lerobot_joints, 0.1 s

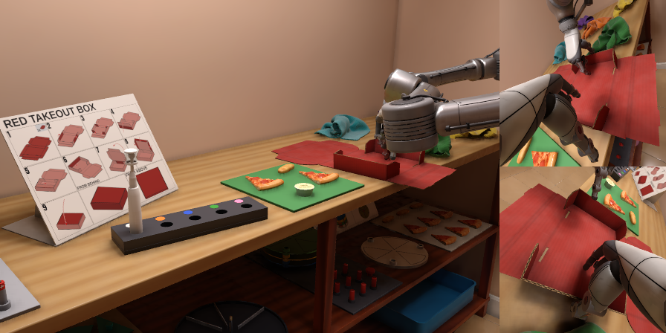R joints 75 48 -77 87 98 -60 -28, 693 -164 910, -6 -25 -97, 20 95 -25, 46, tips 12 8 132, 16 94 134, 6 47 80, -11 44 72. L joints 63 52 -63 120 59 -61 33, 609 64 976, 0 0 -100, -65 76 0, 74, tips 9 10 133, 16 -113 134, 7 -47 80, -11 -43 71. Torso joints 728. Base. Camera 13 1409 1360, 62 -73 -30, -76 -65 0
{"right_j1.pos": 75.5, "right_j2.pos": 48.3, "right_j3.pos": -77.4, "right_j4.pos": 86.7, "right_j5.pos": 98.3, "right_j6.pos": -60.4, "right_j7.pos": -28.3, "right_grip.pos": 45, "right_thumb_x.pos": 11.7, "right_thumb_y.pos": 7.9, "right_thumb_z.pos": 132.3, "right_index_x.pos": 15.9, "right_index_y.pos": 93.6, "right_index_z.pos": 134.2, "right_middle_x.pos": 6.5, "right_middle_y.pos": 47.1, "right_middle_z.pos": 80.0, "right_ring_x.pos": -10.7, "right_ring_y.pos": 43.7, "right_ring_z.pos": 71.6, "left_j1.pos": 62.6, "left_j2.pos": 51.6, "left_j3.pos": -63.3, "left_j4.pos": 120.2, "left_j5.pos": 58.8, "left_j6.pos": -60.7, "left_j7.pos": 33.5, "left_grip.pos": 71, "left_thumb_x.pos": 8.7, "left_thumb_y.pos": 10.4, "left_thumb_z.pos": 132.9, "left_index_x.pos": 16.1, "left_index_y.pos": -112.7, "left_index_z.pos": 134.1, "left_middle_x.pos": 6.8, "left_middle_y.pos": -47.0, "left_middle_z.pos": 80.4, "left_ring_x.pos": -11.0, "left_ring_y.pos": -43.5, "left_ring_z.pos": 71.4, "t1.pos": 728.1, "forward.pos": 0.0, "left.pos": 0.0, "turn_left.pos": 0.0}

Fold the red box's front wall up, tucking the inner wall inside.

{"right_j1.pos": 75.2, "right_j2.pos": 48.5, "right_j3.pos": -77.1, "right_j4.pos": 85.3, "right_j5.pos": 98.5, "right_j6.pos": -60.5, "right_j7.pos": -28.5, "right_grip.pos": 45, "right_thumb_x.pos": 11.6, "right_thumb_y.pos": 8.1, "right_thumb_z.pos": 132.9, "right_index_x.pos": 16.2, "right_index_y.pos": 93.2, "right_index_z.pos": 133.9, "right_middle_x.pos": 6.4, "right_middle_y.pos": 47.2, "right_middle_z.pos": 80.1, "right_ring_x.pos": -10.3, "right_ring_y.pos": 43.7, "right_ring_z.pos": 71.0, "left_j1.pos": 62.7, "left_j2.pos": 51.6, "left_j3.pos": -63.3, "left_j4.pos": 120.2, "left_j5.pos": 58.8, "left_j6.pos": -60.8, "left_j7.pos": 33.4, "left_grip.pos": 71, "left_thumb_x.pos": 8.2, "left_thumb_y.pos": 10.4, "left_thumb_z.pos": 132.9, "left_index_x.pos": 16.1, "left_index_y.pos": -112.7, "left_index_z.pos": 134.2, "left_middle_x.pos": 6.8, "left_middle_y.pos": -47.0, "left_middle_z.pos": 80.4, "left_ring_x.pos": -11.0, "left_ring_y.pos": -43.6, "left_ring_z.pos": 71.0, "t1.pos": 728.1, "forward.pos": -9.7, "left.pos": -9.6, "turn_left.pos": 1.4}
